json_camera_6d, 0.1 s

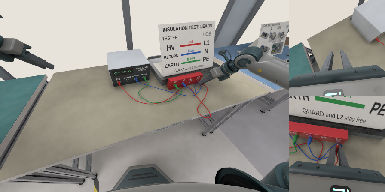R 385 -93 645, -16 25 96, 95 -23 22, 13. L -491 -150 485, 5 16 99, 100 7 -6, 30. Base. Camera 454, 0 -68 -73
{"right": {"position": [0.385, -0.093, 0.645], "rotation": [-0.275, -0.941, 0.197, 0.948, -0.231, 0.220], "gripper": 0.013}, "left": {"position": [-0.491, -0.150, 0.485], "rotation": [0.079, -0.984, 0.158, 0.996, 0.070, -0.063], "gripper": 0.030}, "base": [0.000, 0.000, 0.000]}

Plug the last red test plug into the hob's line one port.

{"right": {"position": [0.382, -0.098, 0.650], "rotation": [-0.275, -0.941, 0.196, 0.948, -0.231, 0.219], "gripper": 0.000}, "left": {"position": [-0.491, -0.150, 0.485], "rotation": [0.079, -0.984, 0.158, 0.996, 0.069, -0.064], "gripper": 0.030}, "base": [0.000, 0.000, 0.000]}
